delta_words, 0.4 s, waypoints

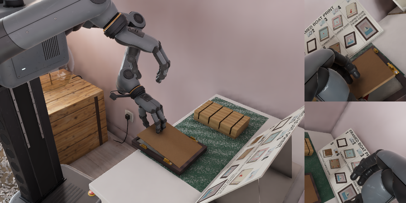R -4 299 617, 12 99 0, 99 -12 -11, 40, tips 17 19 124, 26 75 125, 6 75 125, -15 76 121. L 16 613 786, 24 94 -23, -70 33 63, 40, tips 17 -18 123, 26 -75 124, 6 -75 124, -13 -40 66. Base. Camera 666, 1 53 85, 100 -2 0

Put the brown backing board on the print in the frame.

R right 0t500500500i500500500m500500500r500500500 L left 12 up 2 away 11 close 1t500500500i500500500m500500500r500500500 B500500500
